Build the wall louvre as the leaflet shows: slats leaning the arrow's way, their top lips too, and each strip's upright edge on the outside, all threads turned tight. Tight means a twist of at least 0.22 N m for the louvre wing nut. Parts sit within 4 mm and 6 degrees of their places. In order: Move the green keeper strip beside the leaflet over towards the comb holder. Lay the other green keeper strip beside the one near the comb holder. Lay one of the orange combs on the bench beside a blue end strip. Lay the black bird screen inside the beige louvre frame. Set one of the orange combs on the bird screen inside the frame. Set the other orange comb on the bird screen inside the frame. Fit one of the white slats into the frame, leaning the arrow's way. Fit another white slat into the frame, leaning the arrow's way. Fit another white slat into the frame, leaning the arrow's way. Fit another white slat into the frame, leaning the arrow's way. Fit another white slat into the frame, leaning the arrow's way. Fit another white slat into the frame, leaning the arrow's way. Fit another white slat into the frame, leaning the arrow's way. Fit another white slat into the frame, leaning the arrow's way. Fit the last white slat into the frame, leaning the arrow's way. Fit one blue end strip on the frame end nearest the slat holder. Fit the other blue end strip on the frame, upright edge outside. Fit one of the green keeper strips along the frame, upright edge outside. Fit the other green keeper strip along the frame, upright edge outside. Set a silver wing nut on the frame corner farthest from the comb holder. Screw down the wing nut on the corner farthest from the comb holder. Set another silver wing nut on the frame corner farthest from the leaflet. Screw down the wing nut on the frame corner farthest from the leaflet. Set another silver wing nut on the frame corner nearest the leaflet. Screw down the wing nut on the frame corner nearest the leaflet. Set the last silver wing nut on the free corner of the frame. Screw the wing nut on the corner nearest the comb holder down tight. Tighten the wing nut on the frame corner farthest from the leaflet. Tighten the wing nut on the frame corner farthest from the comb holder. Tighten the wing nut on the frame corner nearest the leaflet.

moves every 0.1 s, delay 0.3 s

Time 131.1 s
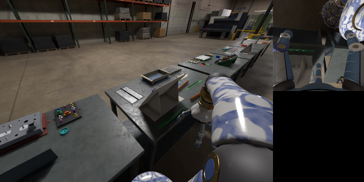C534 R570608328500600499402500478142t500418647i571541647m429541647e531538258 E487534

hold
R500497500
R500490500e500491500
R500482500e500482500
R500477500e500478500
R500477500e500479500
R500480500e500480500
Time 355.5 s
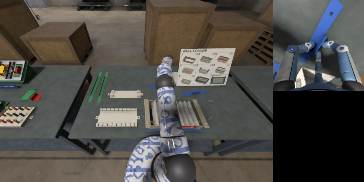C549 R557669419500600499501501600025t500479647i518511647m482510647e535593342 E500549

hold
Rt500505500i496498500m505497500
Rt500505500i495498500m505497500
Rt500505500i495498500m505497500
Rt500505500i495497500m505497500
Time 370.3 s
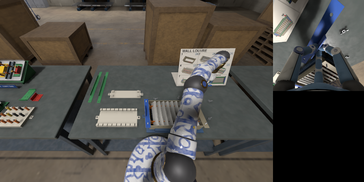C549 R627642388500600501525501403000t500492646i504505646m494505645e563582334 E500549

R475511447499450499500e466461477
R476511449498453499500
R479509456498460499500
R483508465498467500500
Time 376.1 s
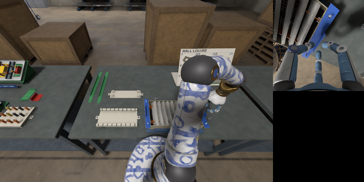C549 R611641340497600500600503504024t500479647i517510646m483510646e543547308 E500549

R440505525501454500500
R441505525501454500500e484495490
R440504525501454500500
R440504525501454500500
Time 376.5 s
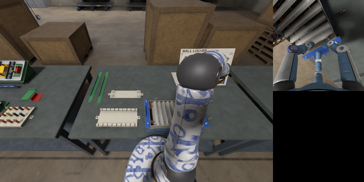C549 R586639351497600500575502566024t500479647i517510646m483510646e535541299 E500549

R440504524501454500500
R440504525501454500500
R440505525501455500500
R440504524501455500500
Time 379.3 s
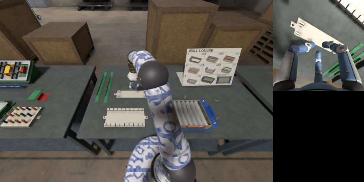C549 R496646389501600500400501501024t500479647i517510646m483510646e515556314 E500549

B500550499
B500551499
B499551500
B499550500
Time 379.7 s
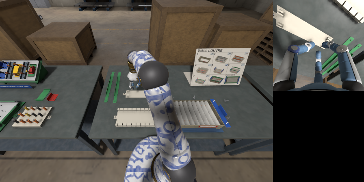C549 R496646389501600500400501501024t500479647i517510646m483510646e513556314 E500549

B499549500
B500547499
B500544499
B499540499
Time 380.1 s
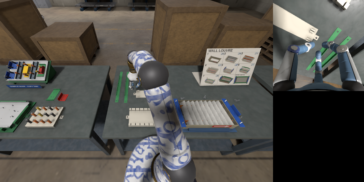C549 R496646389501600500400501501024t500479647i517510646m483510646e513556314 E500549

B499536500
B500532500
B500527500
B500521500
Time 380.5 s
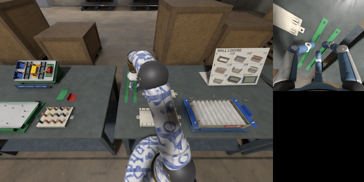C549 R496646389501600500400501501024t500479647i517510646m483510646e513556314 E500549

B500514500
B500508500
hold
hold
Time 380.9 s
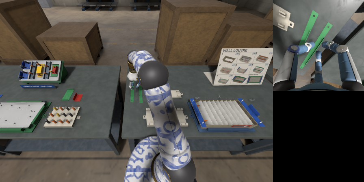C549 R496646389501600500400501501024t500479647i517510646m483510646e513555314 E500549

hold
hold
hold
R497508510
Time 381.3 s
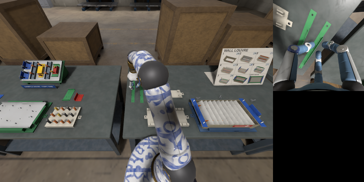C549 R496646389501600500400501501024t500479647i517510646m483510646e513556314 E500549

R494518521
R492526529
R491528533
R490530535501501501500
R490529532
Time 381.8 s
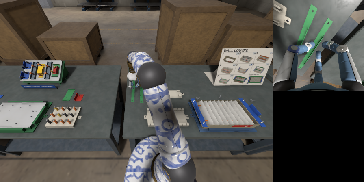C549 R494651395501600500400501501024t500479647i517510646m483510646e511564321 E500549

R494526523
R496523514
R498519506
R500514502
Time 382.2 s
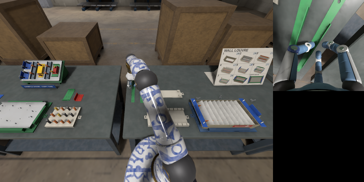C549 R490665409501600499400501501024t500479647i517510646m483510646e509582333 E500549

R500507500
R500502500
hold
hold
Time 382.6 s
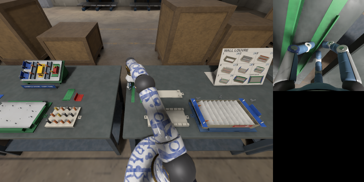C549 R490671411500600500400500501024t500479647i517510646m483510646e509587335 E500549

Rt500506499i496498500m504498500
hold
Rt500505500i496498500
Rt500504500i496498500m504498500
Rt500504500i496498500m504498500
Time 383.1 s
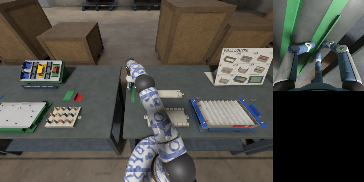C549 R490671411500600500400500501019t500483646i516509646m485509646e509587335 E500549

Rt500505500i496498500m504498500
Rt500504500i496497500m504498500
R500500500t500499500i496497500m504497500
Rt500499500i495497500m499500500
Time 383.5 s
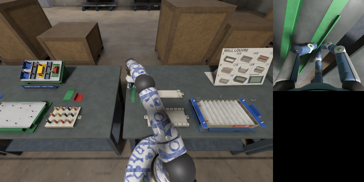C549 R490671411500600500400500501009t500488646i511507647m489506646e509587335 E500549

Ri495497500
Rt500506497i494496496m506496496
Rt500515492i485490488m518489489
Rt500523486i477485479m526485480
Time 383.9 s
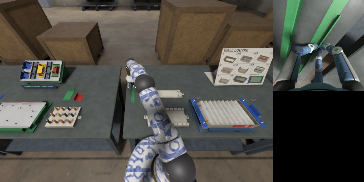C549 R490671411500600500400500501005t500488647i507505647m491506647e509587335 E500549

Rt500523486i475484478m526485479
R500493500i475485478
R500481500
R500470500
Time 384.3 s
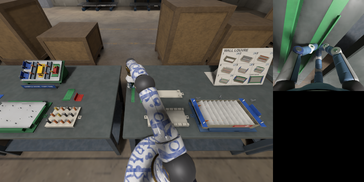C549 R490671411500600500400500501000t500490646i505503646m494504645e509587335 E500549

R501464499
R502456499
R503447498500501500500
R514449493500511500500
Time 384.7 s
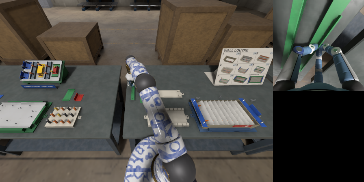C549 R489662411500600500400500502000t500491646i505504646m495504645e510583333 E500549

R533461484500525500500
R549476476499536500500e513454472
R557490472499542501500e513459471
R559499471499545501500
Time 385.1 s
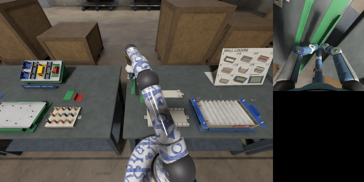C549 R494642409500600501401500514000t500491646i505504646m495504645e514570327 E500549

R560501471499545500500
R560500471499545500500
R560501471498545500500
R561501472498544500500
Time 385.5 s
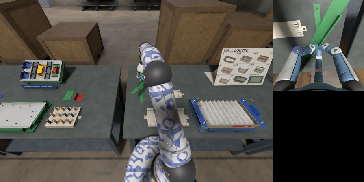C549 R522638395499600501435499576000t500491646i505504646m495504645e520555316 E500549

R560500472498544500500
R560500471498545500500e510492492
R560500471498545500500e509495495
R560501472498544500500e511498498
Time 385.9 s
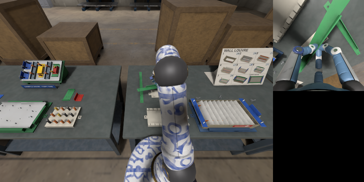C549 R545638384498600500488499599000t500491646i505504646m495504645e527548309 E500549

R560501471498545500500
R560500471498545500500
R560500471498544500500
R560501471498544500500
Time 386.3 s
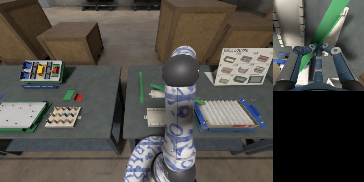C549 R571639371497600500554502584000t500491646i505504646m495504645e532546308 E500549

R560501472498544500500
R560500471498545500500e522514517
R560500471498545500500
R559501471498544500500
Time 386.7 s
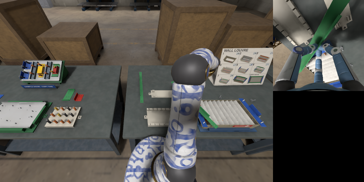C549 R600639357495600500597505523000t500491646i505504646m495504645e541549312 E500549

R560501471497544500500
R560501471497544500500
R560501471498545500500
R560501471498545500500
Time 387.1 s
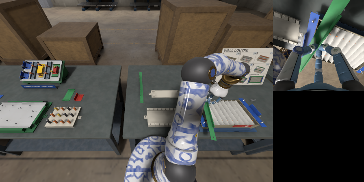C549 R623639345495600500593505464000t500491646i505504646m495504645e555558319 E500549

R559500471498544500500e550531497
R554500473498540500500e548531492
R546501477498534500500
R534500483499526500500
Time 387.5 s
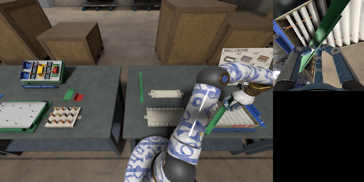C549 R652640331494600500542503409000t500491646i505504646m495504645e576570319 E500549

R522500490499517500500
R512499495500509499500
hold
hold
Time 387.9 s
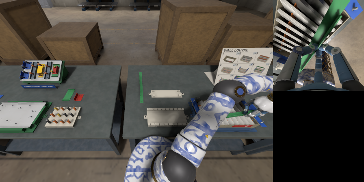C549 R667640323493600500505500400000t500491646i505504646m495504645e592579314 E500549

R500499500500500500500
R500500500
hold
hold
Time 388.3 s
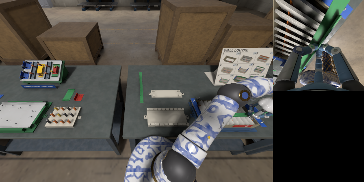C549 R669640323494600500500500400000t500491646i505504646m495504645e593580313 E500549

R494504494500500501500
R489509487501501501500
R486512484501501501500
R487512485501501501500
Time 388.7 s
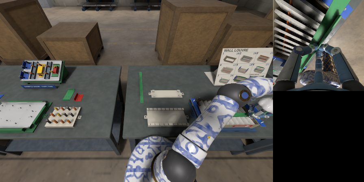C549 R669640322494600500500500400000t500491646i505504646m495504645e592579313 E500549

R492510491
R497507496500500501500
R500504499
hold
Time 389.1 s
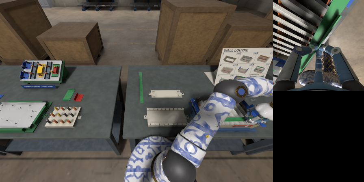C549 R663646316492600502498502400000t500491646i505504646m495504645e587576315 E500549

hold
hold
R500501500
R500502500
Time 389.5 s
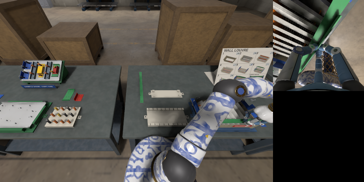C549 R663647316492600502498502400000t500491646i505504646m495504645e588576315 E500549

R500503500
R500504500
R500504500
R500505500
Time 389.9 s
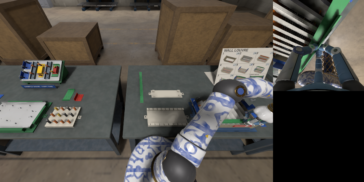C549 R663648316492600502498502400000t500491646i505504646m495504645e588577315 E500549

R500505500
R500499500
hold
hold
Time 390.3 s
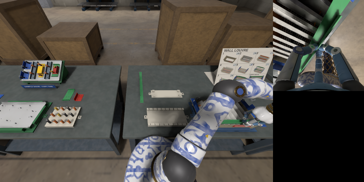C549 R664650316492600502498502400000t500491645i505504646m495504645e588577316 E500549

hold
hold
hold
R499500499
R499500498
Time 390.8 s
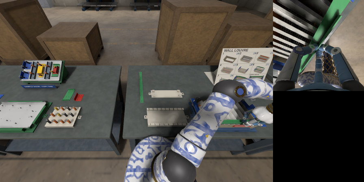C549 R664649316492600502498502400000t500491646i505504646m495504645e588577316 E500549

R500500498
R501500498
R502500499
R502500500
R502501502
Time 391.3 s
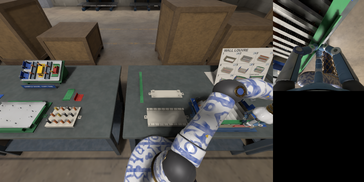C549 R664649315492600502498502400000t500491646i505504646m495504645e588577315 E500549

R501501503
R500501503
R499501503
R498501503
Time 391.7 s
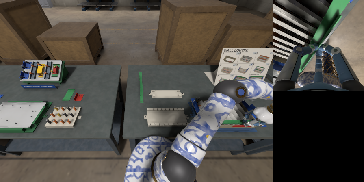C549 R664650316492600502498502400000t500491645i505504646m495504645e589577315 E500549

R498501502
R497502501
R497502500
R497502499
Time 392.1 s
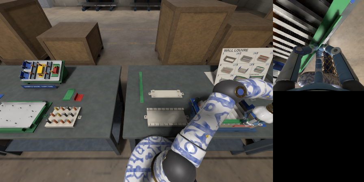C549 R664650316492600502498502400000t500491645i505504646m495504645e588577316 E500549

R498502498
R499502497
R501502497
R502502499
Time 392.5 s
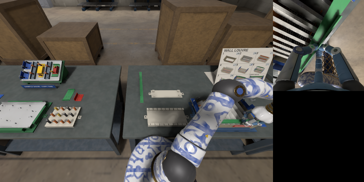C549 R663650316492600502498502400000t500491645i505504646m495504645e587576316 E500549

hold
R501502501
hold
hold
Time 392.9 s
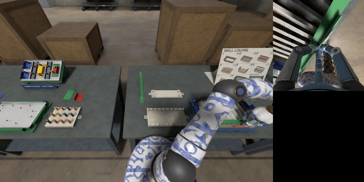C549 R663650316492600502498502400000t500491645i505504646m495504645e588577316 E500549

hold
R501504500
R501506500
R501508500500501501500
R501500500500500500500
Rt500520488
R500500501
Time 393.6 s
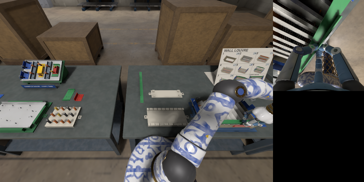C549 R664650316492600503498503400000t500492645i505504646m495505645e589577315 E500549

hold
hold
hold
R499499501497501501500
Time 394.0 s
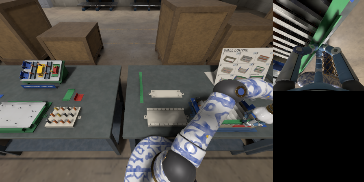C549 R664650316492600503498502400000t500491645i505504646m495505645e588577315 E500549

R499498501494502501500
R500498501t500521487
hold
hold
hold
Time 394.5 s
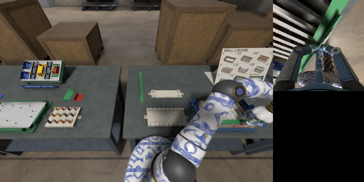C549 R663649316491600498497497400000t500491646i505504646m495504645e588578316 E500549

hold
R500501500
R500503500
R499505500
R500499500
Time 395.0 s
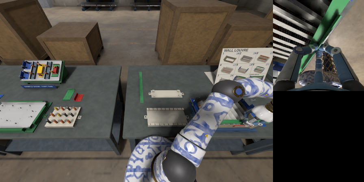C549 R664649316491600497497497400000t500491646i505504646m495504645e588578316 E500549

R500499500
hold
hold
hold
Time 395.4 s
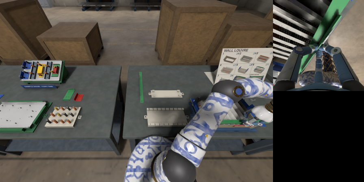C549 R664649316491600498497497400000t500491646i505504646m495504645e588578316 E500549

hold
R499500501
R498500502
R499500502
R501500502
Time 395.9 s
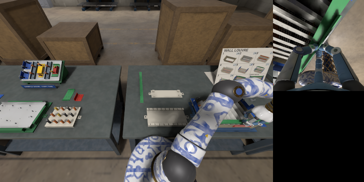C549 R663649316491600497497497400000t500491646i505504646m495504645e588578316 E500549

R502501501
R503501499
R503501498
R502501497
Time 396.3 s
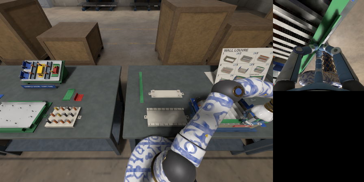C549 R664649317491600498496497400000t500491646i505504646m495504645e588578316 E500549

R501501496
R499501496
R498501497
R497501498
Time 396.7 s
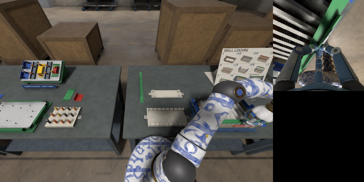C549 R664649316491600498497497400000t500491646i505504646m495504645e589578316 E500549

R497502499
R496502501499500501500
R496502502
R498502503
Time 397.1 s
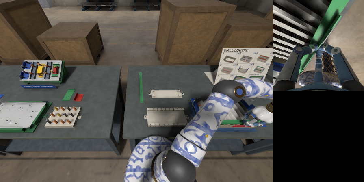C549 R663649315491600498496497400000t500491645i505504646m495505645e588578316 E500549

R500502503
R501502503
R502502502
R502502500
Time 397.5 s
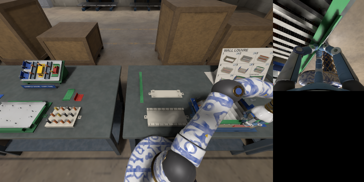C549 R663649316491600497497497400000t500492645i505504646m495505645e588578317 E500549

hold
hold
hold
R501504499500500500500
R501506499
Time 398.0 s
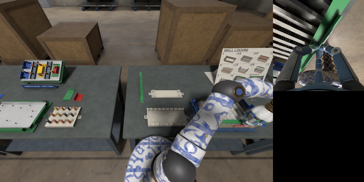C549 R663649316491600497497497400000t500492645i505504646m495505645e589578316 E500549

R501508499501500500500
R501500500500500500500t500520487
hold
hold
hold
